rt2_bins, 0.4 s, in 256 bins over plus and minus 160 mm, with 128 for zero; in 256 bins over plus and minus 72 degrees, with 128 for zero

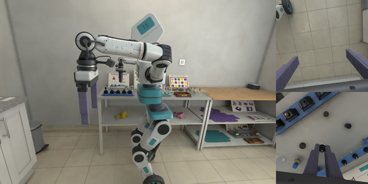R 303 -517 147, 0 -1 -100, 75 -66 0, 15. L 386 600 244, 0 0 -100, 0 100 0, 128. Base. Camera 254 1079 469, -11 -96 -28, -99 10 4

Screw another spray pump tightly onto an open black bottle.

0 138 183 128 128 128 200 255 128 128 128 128 128 128 0 128 128 128
